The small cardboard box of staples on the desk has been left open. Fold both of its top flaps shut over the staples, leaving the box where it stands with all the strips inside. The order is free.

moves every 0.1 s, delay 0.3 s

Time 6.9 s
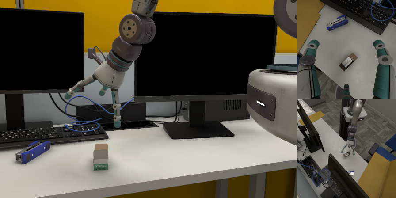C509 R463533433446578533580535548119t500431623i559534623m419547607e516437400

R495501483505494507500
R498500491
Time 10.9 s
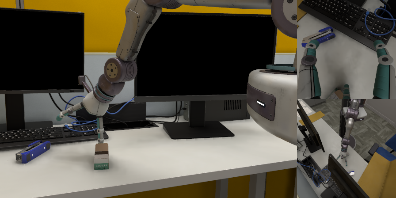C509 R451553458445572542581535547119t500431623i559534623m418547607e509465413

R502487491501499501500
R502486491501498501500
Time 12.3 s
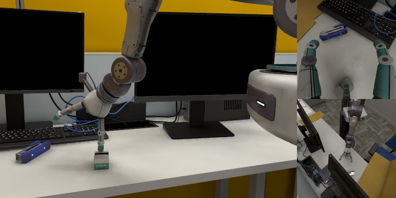C509 R453549444438567541575537554119t500431623i559534623m418547607e507458408

R500490501m502499501
R501490500m500500499
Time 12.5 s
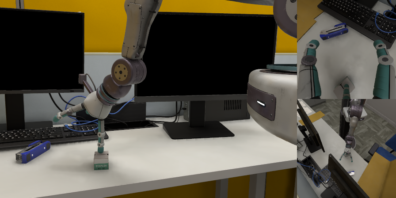C509 R453550443438567540575537554119t500431623i559534623m419547608e507458408

Rm498501498
hold
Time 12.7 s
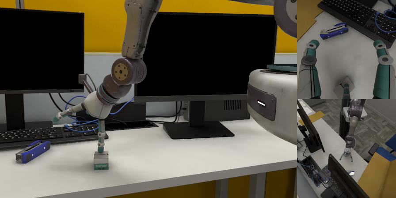C509 R453549443438567540575537554119t500431623i559534623m420546608e507458408

hold
hold
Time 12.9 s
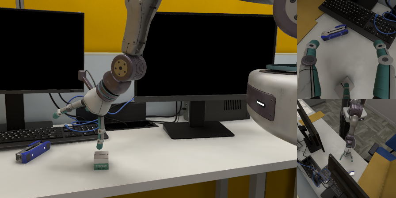C509 R453547443438567540575537554119t500431623i559534623m422545610e508456407

Rm498501498
hold
R501499501
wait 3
R504485498501500501500
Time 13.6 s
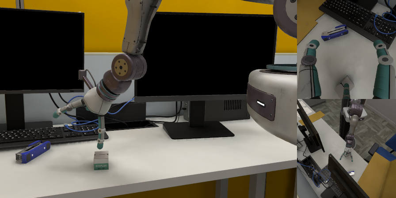C509 R453547443438567540575537554119t500431623i559534623m420546608e508456407

R509471494
R518462489501500501500
R524460486501500502500
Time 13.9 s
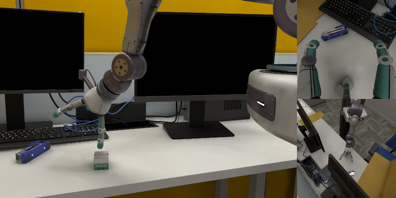C509 R453547443438567540575537554119t500431623i559534623m420546608e508456407

R524466486
R520476488
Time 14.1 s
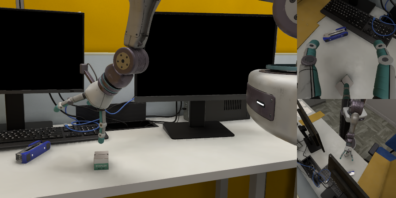C509 R455541442437566541575538555119t500431623i559534623m420546608e510450406

R512488493
R504496498500500500500
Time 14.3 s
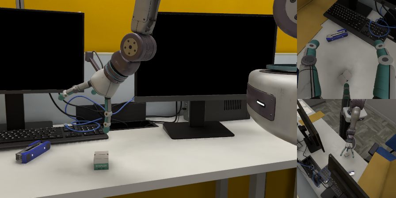C509 R460532439436565541574538555119t500431623i559534623m420546608e514442404

hold
hold
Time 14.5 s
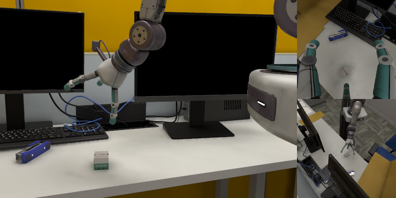C509 R464527436436564541574538555119t500431623i559534623m420546608e517436401

hold
hold
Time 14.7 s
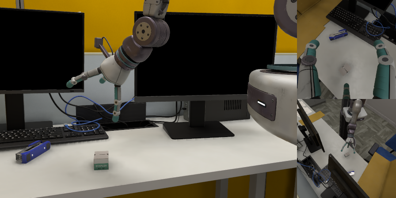C509 R465526436436564541574538555119t500431623i559534623m420546608e518435401

hold
hold
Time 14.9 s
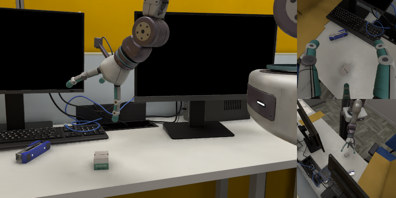C509 R465526436436564541574538555119t500431623i559534623m420546608e518435401

hold
hold
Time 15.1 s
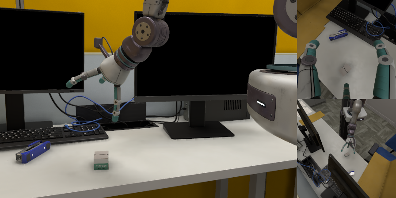C509 R465526436436564541574538555119t500431623i559534623m420546608e518435401

hold
hold
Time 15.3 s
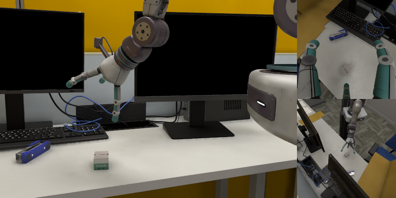C509 R465526436436564541574538555119t500431623i559534623m420546608e518435401

hold
hold
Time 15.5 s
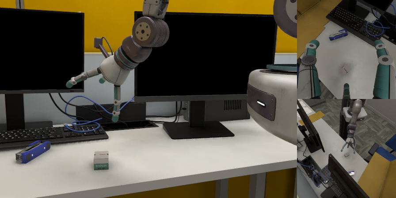C509 R465526436436564541574538555119t500431623i559534623m420546608e518435401

done
